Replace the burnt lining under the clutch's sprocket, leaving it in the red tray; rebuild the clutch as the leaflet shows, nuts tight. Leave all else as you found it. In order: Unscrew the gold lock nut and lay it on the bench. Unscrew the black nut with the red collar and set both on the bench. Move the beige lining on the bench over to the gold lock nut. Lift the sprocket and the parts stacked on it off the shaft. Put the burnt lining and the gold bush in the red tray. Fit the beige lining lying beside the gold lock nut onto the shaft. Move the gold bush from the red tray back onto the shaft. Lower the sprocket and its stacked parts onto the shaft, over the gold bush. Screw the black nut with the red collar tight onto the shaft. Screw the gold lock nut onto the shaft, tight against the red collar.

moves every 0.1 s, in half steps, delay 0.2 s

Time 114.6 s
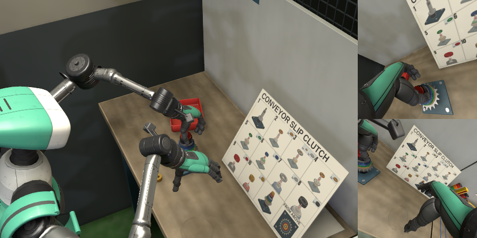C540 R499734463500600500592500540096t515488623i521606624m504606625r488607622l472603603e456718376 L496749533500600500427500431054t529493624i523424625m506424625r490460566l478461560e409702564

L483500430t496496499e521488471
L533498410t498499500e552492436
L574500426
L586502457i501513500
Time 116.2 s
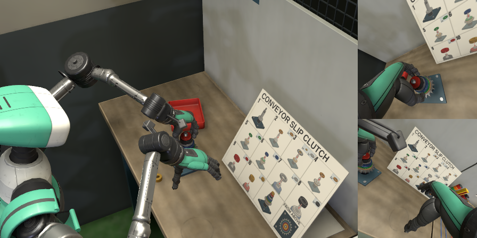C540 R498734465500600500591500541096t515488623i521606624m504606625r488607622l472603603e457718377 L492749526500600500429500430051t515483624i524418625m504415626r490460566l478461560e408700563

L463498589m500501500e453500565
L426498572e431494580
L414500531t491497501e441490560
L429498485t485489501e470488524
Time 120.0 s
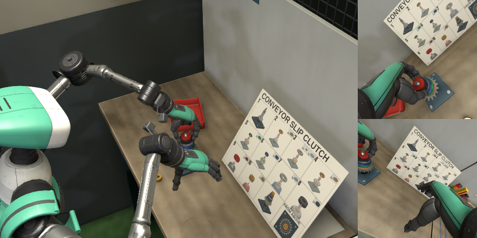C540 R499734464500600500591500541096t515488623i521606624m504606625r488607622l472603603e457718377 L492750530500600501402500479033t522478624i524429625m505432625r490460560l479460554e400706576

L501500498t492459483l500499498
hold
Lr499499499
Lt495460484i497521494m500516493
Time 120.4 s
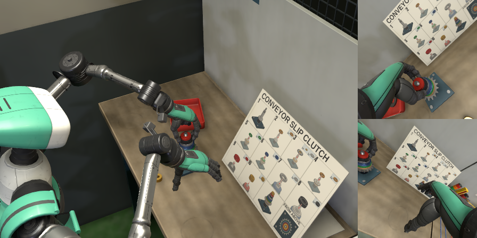C540 R499734463500600500591500540096t515488623i521606624m504606625r488607622l472603603e457718377 L492750530500600501403500478033t520478625i524429625m505432625r490459558l479460552e400707576

Lt495480495i499510498m501508497
L500498500500500500500t500501500i501500500m501500500r501501501
Li500499500m500499500
L500500500500500500500t500501500i500498500m500499500
L498500499500498500500t499501500i500498500m500498500
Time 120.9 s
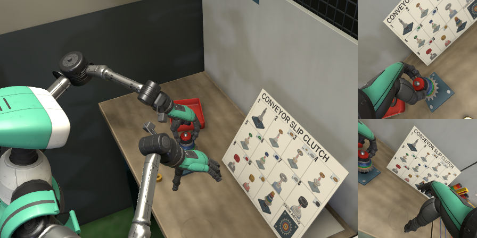C540 R499734463500600500591500540096t515488623i521606624m504606625r488607622l472603603e457718377 L493750530500600501403500477036t521480625i525428626m505431625r490459557l479459551e400706576

Lt499502500i500497500m500497500
L500484500t497506499i500495500m500492500r499500503l500501503
L500462500t496504500i499497500m501493500r499501504
L492442493500502500500t496501500m501496500l500501506
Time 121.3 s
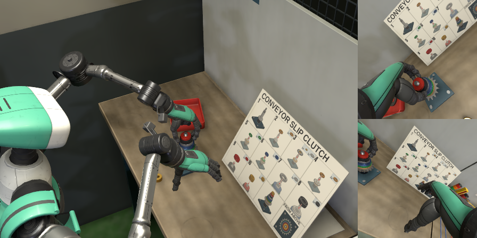C540 R499734463500600500591500540096t515488623i521606624m504606625r488607622l472603603e457718377 L492750530500600500403500476041t520482625i525425626m505428625r491459558l479459551e400706576

L476432482500504500500m501500500r500502503e489472495
L454444465500508500500t498498500r500500502l500501504e481472501
L434470449500514500500r500500502l500500502e477480508
L420496439500518500500r500500502e475492515
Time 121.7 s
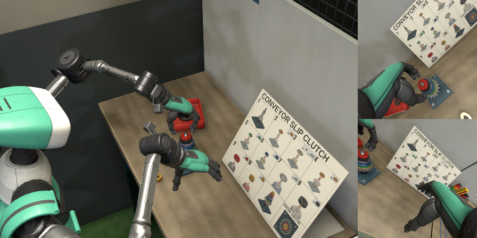C540 R499734463500600500591500540096t515488623i521606624m504606625r488607622l472603603e457718377 L490738528500600501402500478047t516485625i524422626m506422625r490461562l478461557e399703575

L416506438500518500500r500500502l501500501e475492513
L425524442498514501500e481500513
L437550452498512501500r500499501e490510512
L460578467499510502500r500499501e500522513
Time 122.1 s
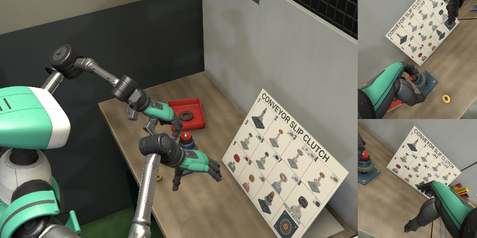C540 R499734463500600500591500540096t515488623i521606624m504606625r488607622l472603603e457718377 L474738516501600501401501489046t515484625i524422626m506423625r490461565l479461559e394700577

L480596484e507530512
L493602496e512536510
L496602499e515538506
L498588499e513532506
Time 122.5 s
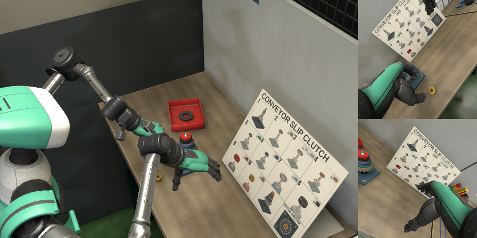C540 R499734463500600500591500540096t515488623i521606624m504606625r488607622l472603603e456718377 L467754510500600501400500495046t515484625i524423626m506423625r490460566l479461559e393703579

L498568499
L498540499
L500514500
L500502500
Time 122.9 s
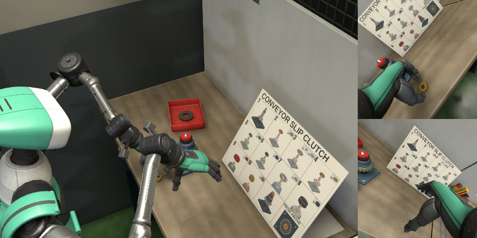C540 R499734463500600500591500540096t515488623i521606624m504606625r488607622l472603603e457718377 L467770510500600500400500495046t515484625i524423626m506423625r490460566l479461559e396710580

hold
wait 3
L501500498
hold
hold
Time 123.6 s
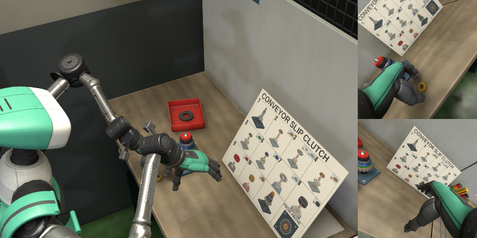C540 R499734463500600500591500540096t515488623i521606624m504606625r488607622l472603603e457718377 L467771510500600500400500495046t515484625i524423626m506423625r490460566l479461559e396711580

hold
L500510500t500496500i500504500m500503500
L500522500t500491500i500509500m500509500
L499530502t500498500i500501500m500501500
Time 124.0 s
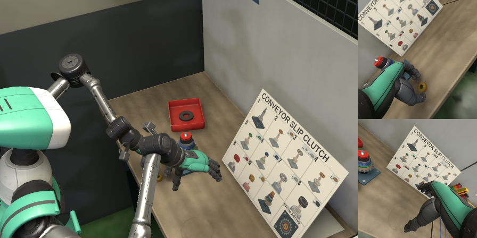C540 R499734463500600500591500540096t515488623i521606624m504606625r488607622l472603603e457718377 L467771510500600500400500495046t515484625i524423626m506423625r490460566l479461559e396711580

L499528502t500493499i500503499m500503499r500500499l500500499
L500516500t500497500i500505500m500503500r500500501l500500501
Lt500496500i500505500r500500501l500500501
L498504499t500496500i500504500m500504501
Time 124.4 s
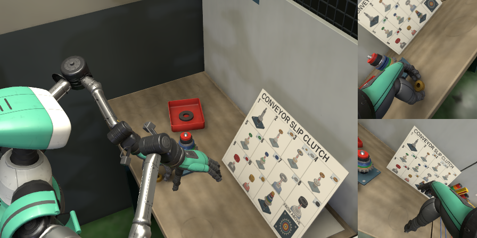C540 R499734463500600500591500540096t515488623i521606624m504606625r488607622l472603603e457718377 L467777510500600500400500495034t515477624i524428625m506428625r490460566l479461559e397714580

Lt500498500m500501500l500500499
Lt500492498i499505499m500503499r500500498l500500498
Lt501487497i499507499m500505498r500500497l501500497
L500504500500498500500t501486496i499507498m500506498r500500497
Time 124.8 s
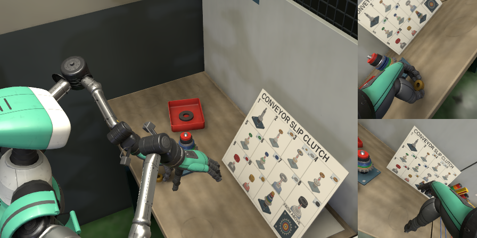C540 R499734463500600500591500540096t515488623i521606624m504606625r488607622l472603603e457718377 L467777510500600500400500495028t515475625i524431625m506432625r490460567l479461560e397714580

L500492500t501488497m500507498r500500497l501499497
L498468499i499506499r500500497
L500434500r500500497l500500498e488468499
Re500498500 L500406500r500500497l500500498e482456497
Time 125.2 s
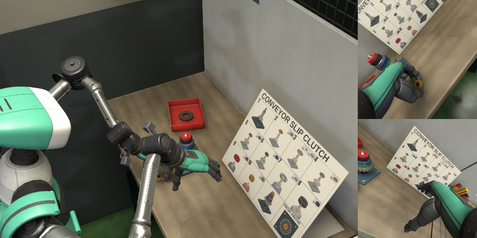C540 R499734463500600500591500540096t515488623i521606624m504606625r488607622l472603603e457718377 L467776510500600500400500494023t515471624i523434625m506432625r490460563l479460556e397714580

L500390500e481452494
L500386500r500499497l500499498e483456493
L503386503499496502500e489460488
L510388507500488500500e494454479
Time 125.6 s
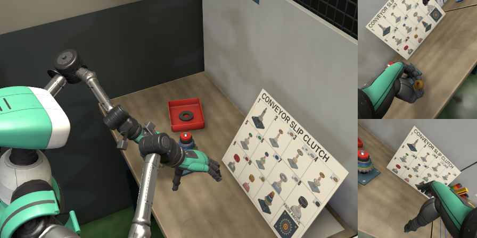C540 R498734463500600500591500540096t515488623i521606624m504606625r488607622l472603603e457718377 L467757510500600500400500494023t515472624i523434625m506433625r490460560l479460554e394706580

L516416511500478500500t500488497r500499498l500499498
L523450515500468500500
L528484519500462500500
L529500521502460501500r499499499
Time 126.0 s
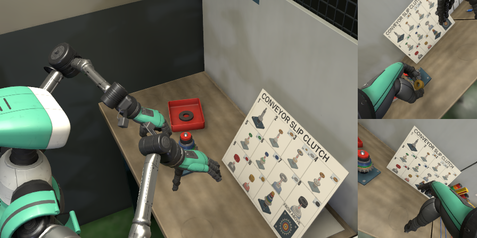C540 R499734463500600500591500540096t515488623i521606624m504606625r488607622l472603603e457718377 L469738512500600500401500483023t515472624i523434625m506433625r490459557l478459552e393698577

L529502521502460501500
L527504521500460500500
L527504521500460500500
L527504521500460500500e521488471
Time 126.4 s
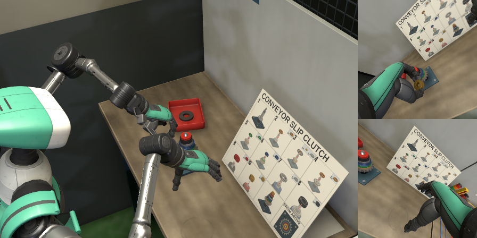C540 R499734463500600500591500540096t515488623i521606624m504606625r488607622l472603603e457718377 L475737516499600500410499456023t515472624i523434625m506433625r490458556l478459551e397695571

L529504521502460499500
L529502521502460499500
L527506521502462501500
L527504521500460500500
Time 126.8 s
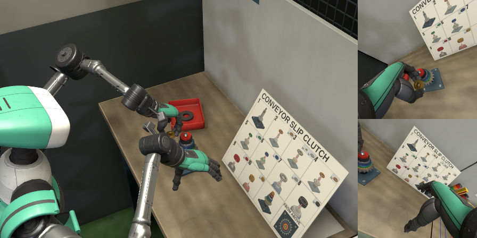C540 R499734463500600500591500540096t515488623i521606624m504606625r488607622l472603603e457718377 L481738520500600500426500433023t515472624i523434625m506433625r490458556l478459551e401694566

L527504521501460498500
L528502519501460498500
L528502519500462500500
L528504519502462501500e525504459
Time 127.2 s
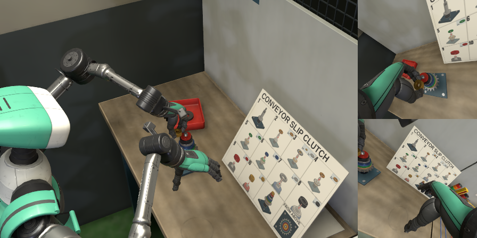C540 R499734463500600500591500540096t515488623i521606624m504606625r488607622l472603603e457718377 L487739524500600500447500415023t515472624i523434625m506433625r490458556l478459551e407694559

L522504517502466501500
L517500513501474498500
L510500507501486498500
hold
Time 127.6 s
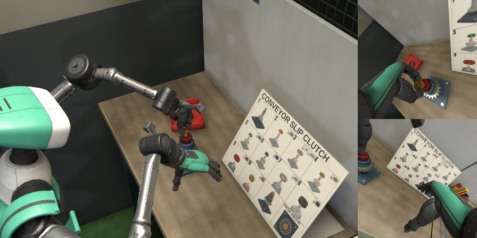C540 R499734463500600500591500540096t515488623i521606624m504606625r488607622l472603603e457718377 L492740528500600500470500404023t515472624i523434625m506433625r490458556l478459551e412695552

hold
L498498501500500500500
hold
L500498500
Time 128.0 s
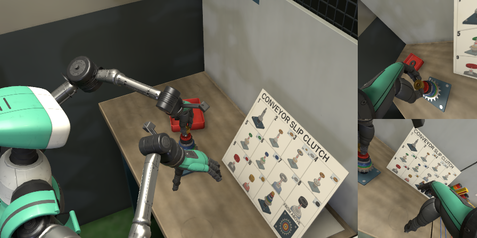C540 R499734463500600500591500540096t515488623i521606624m504606625r488607622l472603603e457718377 L493740529500600500474500403023t515472624i523434625m506433625r490458556l478459551e414696550

hold
hold
hold
L501508498
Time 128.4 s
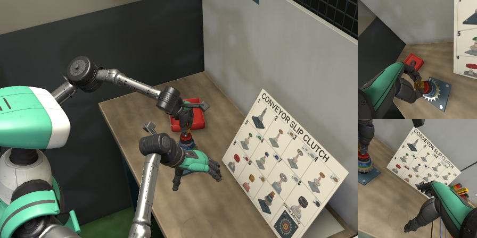C540 R499734463500600500591500540096t515488623i521606624m504606625r488607622l472603603e457718377 L493740529500600500474500403023t515472624i523434625m506433625r490458556l478459551e414696550

L501516496
L501518496
L501514498
L500508500500510500500
L500506500500524500500
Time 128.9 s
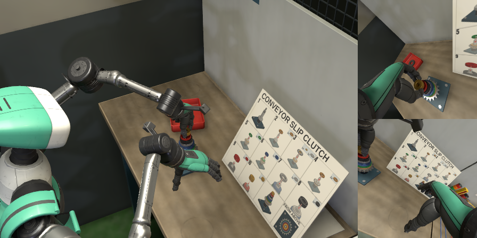C540 R499734463500600500591500540096t515488623i521606624m504606625r488607622l472603603e457718377 L493742528500600500474500403023t515472624i523434625m506433625r490458556l478459551e414697550

L501502498500542500500t502489497i500506498m500508497r500499500
L501502498498556499500e472494546
L501502498498562501500
L501502498498558499500
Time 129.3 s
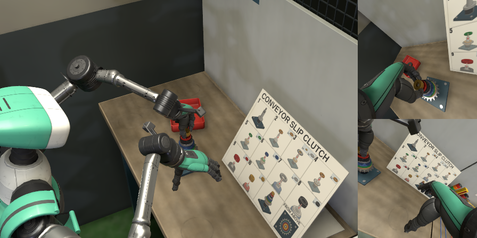C540 R498734463500600500591500541096t515488623i521606624m504606625r488607622l472603603e457718377 L493743529500600501460501408023t514471624i523435625m506432625r490458556l478459551e412697554

L501502498500538500500
hold
L502502499500504500500
hold
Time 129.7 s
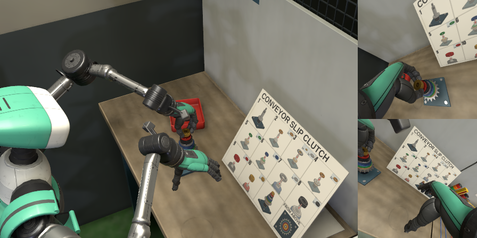C540 R498734464500600500591500541096t515488623i521606624m504606625r488607622l472603603e457718377 L493743529500600500431500428022t515472624i524436625m506433624r490457556l478459551e407698563

hold
L500500500
hold
hold
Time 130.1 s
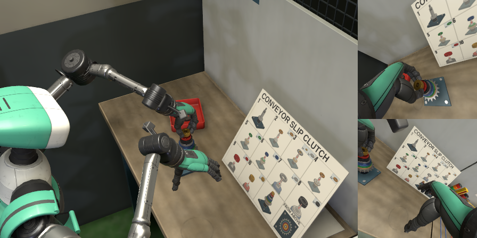C540 R498734463500600500591500540096t515488623i521606624m504606625r488607622l472603603e457718377 L493743529500600500428500431022t515472624i524436625m506433624r490457556l478459551e407698563

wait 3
Lt502488497i499504499m500506498
hold
Lt501491498i499503499m500504499
Lt500497500i500501500m500501500
L502502499500502500500t500501500i500499500m500499500
Lt500501500i500499500m500499500
L508502502500502500500t500502500i500498500m500498500
L524500518t500502500i500497500m500498500
L530500534i500498500
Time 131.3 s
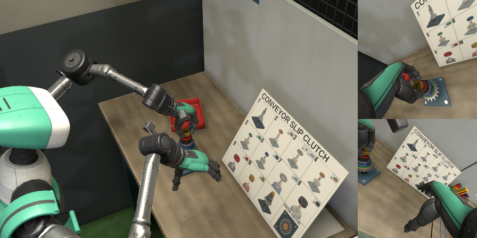C540 R499734463500600500591500540096t515488623i521606624m504606625r488607622l472603603e457718377 L493744528500600500428500431026t515474624i524435625m506432625r490457556l478459551e407698563

L487500544t501496499m500500499
L442500541t501488498m500501500
L433500501t498483498m500501500e458486536
L461498449t499492498i500499500r500501501l500501501e497482491
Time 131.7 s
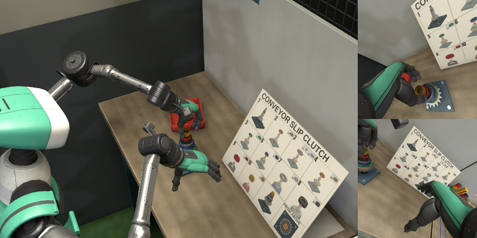C540 R498734463500600500591500540096t515488623i521606624m504606625r488607622l472603603e456718376 L495743532500600500427500432042t518489625i524432625m506430625r490457556l478459551e406699565

L516498417t499500500i500498500m500499500r500502504l501502503e541490445
L565498423t499503501l501502505e562502425
L580502461i501510499e548512443
L560500516t500502501i500506500m501508499r500500502
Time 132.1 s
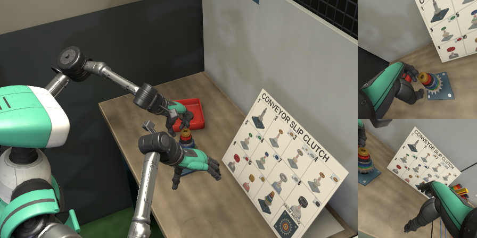C540 R498733464500600500591500541096t515488623i521606624m504606625r488607622l472603603e457718377 L486744531500600500428501430030t516473623i523426626m506431625r490458557l478459552e404697566

L506498573i500501500m501503500r500500503l500500502
L455496587r500501504
L423498550i500499500m500499500l500500502e438490567
L421500506m500499500r500500502l500500502
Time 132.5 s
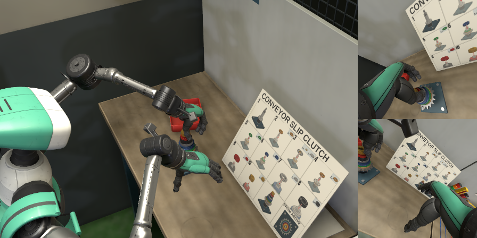C540 R499734462500600500592500540096t515488623i521606624m504606625r488607622l472603603e457718376 L499744529499600500427500431032t515477624i524431625m506430625r490459561l479461556e410699561

L462500451t489491498
L516500419t498498499r500500501
L565500429r500500501
L583502460499504502500i501511499e552508436
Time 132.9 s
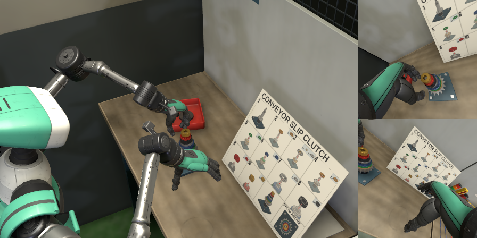C540 R498733464500600500591500541096t515488623i521606624m504606625r488607622l472603603e457718377 L486743531501600500428501431033t515477624i524429625m506429625r490460565l478461559e402698569

L558502517i500507499m501508498e518510482
L511498570i500501500m500503500e480504532
L453500582m500501500
L421498554
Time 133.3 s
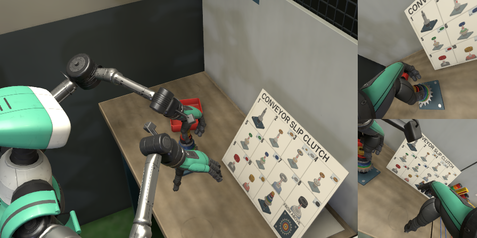C540 R499734463500600500591500540096t515488623i521606624m504606625r488607622l472603603e457718377 L498744523499600500427500431033t515477624i524429625m506428625r490460566l478461559e411699558

L424500503t491496500
L460498451t491492499
L518498418t498498500l501500501e543492446
L566500426e557498427
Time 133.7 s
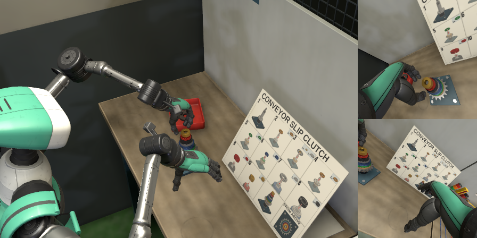C540 R499734463500600500591500540096t515488623i521606624m504606625r488607622l472603603e457718377 L489744535500600500428500431036t518480624i524430625m506430625r490460566l478461559e401698570

L580502463i501511499e551510440
L560502516i500506499e525516478
L509498569i500501500e480506534
L456498585e448498568
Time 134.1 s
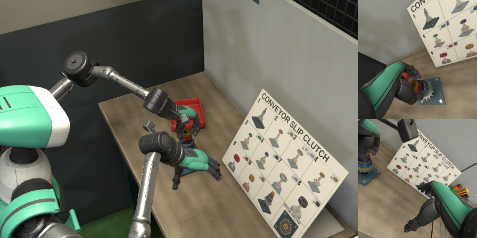C540 R499734464500600500591500541096t515488623i521606624m504606625r488607622l472603603e457718377 L496744523500600500428500431034t515477624i524429625m506427626r490460566l479461560e410698559

L423498550i500499500e438490567
L419500505
L462500451t489491499
L518500420t498498500
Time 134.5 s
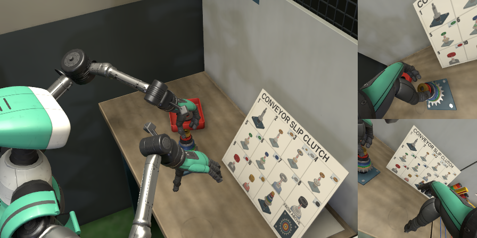C540 R499734463500600500592500540096t515488623i521606624m504606625r488607622l472603603e456718376 L492743534500600500427500431040t523485625i524430625m506429625r490460566l479461560e403698567

L567500430
L583502458i501510499
L556502515t501500500i500507500e520512481
L511498568i500501500e481502530
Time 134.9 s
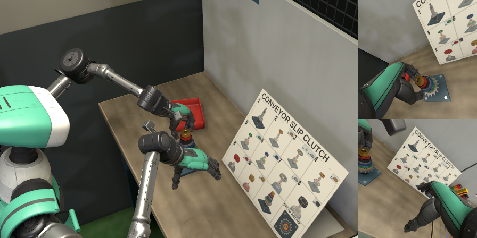C540 R498734465500600500591500541096t515488623i521606624m504606625r488607622l472603603e457718377 L492743526500600500428500430038t514477624i523424626m505423626r490460566l479461560e407698562

L455498583e447496568
L424498561e437494571
L438500540t491496500
L473500519t490491499
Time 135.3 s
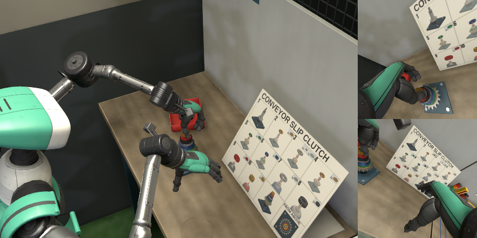C540 R499734463500600500592500540096t515488623i521606624m504606625r488607622l472603603e456718376 L496743532500600499427500432036t528481625i523430625m506429625r490460566l479461560e407699564

Lt497498499
Lt498500500
hold
hold
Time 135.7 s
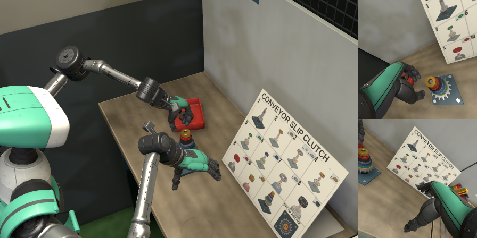C540 R498734464500600500591500541096t515488623i521606624m504606625r488607622l472603603e457718377 L488744538500600500427500431032t514477624i523429625m506429625r490460566l479461560e400698571

hold
L498498499
hold
hold
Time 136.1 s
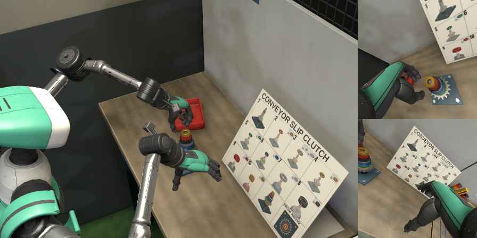C540 R499734463500600500591500541096t515488623i521606624m504606625r488607622l472603603e457718377 L488744537500600500427500431033t515478625i523429625m506429625r490460566l479461560e400698571

hold
L497498495
L487498467
L482498434
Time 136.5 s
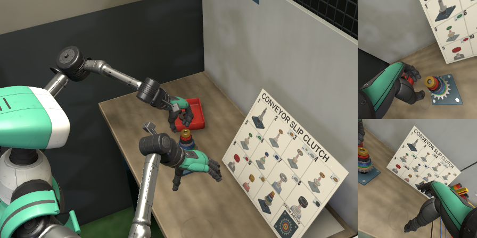C540 R499734463500600500591500540096t515488623i521606624m504606625r488607622l472603603e457718377 L488744537500600500427500431033t515478625i523429625m506429625r490460566l479461560e400698571

L516498417
L560498426e558496425
L580502461i502512499
L567502507i501509499
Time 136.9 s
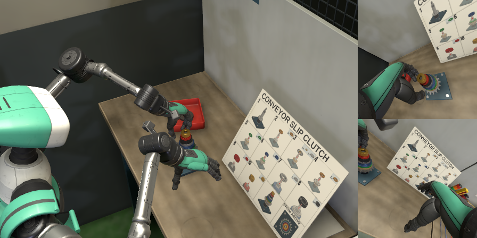C540 R498733464500600500591500541096t515488623i521606624m504606625r488607622l472603603e457718377 L489743528500600501429500430040t515478625i522418626m505426626r490460566l479461560e404697566

L514500565i500502500m500504499
L460498586i500499500m500501500
L425498557e438490569
L419500513t491496499m500499500e451486544
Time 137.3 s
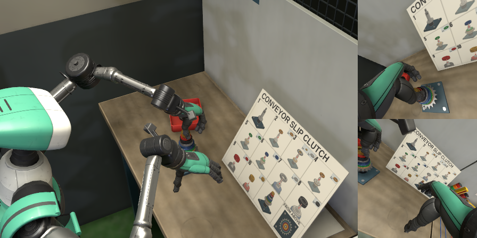C540 R499734462500600500592500540096t515488623i521606624m504606625r488607622l472603603e457718376 L498744530500600500427500431034t519479625i524431625m506430625r490460566l479461560e410699560

L459498455t490491498e492486498
L512500418t498497499e538492451
L561500428t499500500e558500430
L582502455i501511499e555510435
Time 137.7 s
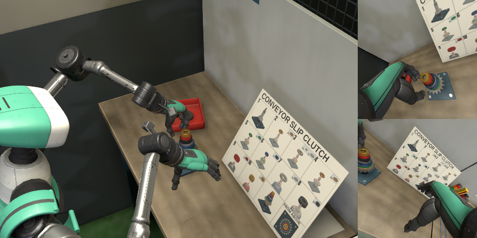C540 R498733464500600500591500541096t515488623i521606624m504606625r488607622l472603603e457718377 L486743530501600500428501431035t515477624i522425626m506429625r490460566l479461560e401697569

L560502509i500509499m501508499
L516500565i500502500
L461498582m500501500
L424500559i500499500
